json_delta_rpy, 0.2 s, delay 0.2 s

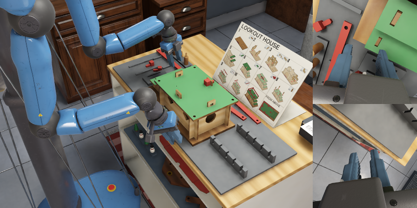R 432 -146 148, 42 9 -90, 90 -19 40, 20. L 438 367 135, 18 5 -98, -70 -70 -16, 40. Base. Camera 430 -1030 1063, -5 76 -65, 100 3 -5

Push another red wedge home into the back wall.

{"left": {"position": {"x": -11.8, "y": 15.9, "z": -10.8}, "rotation": {"roll": -2.2, "pitch": -0.3, "yaw": 7.7}}}
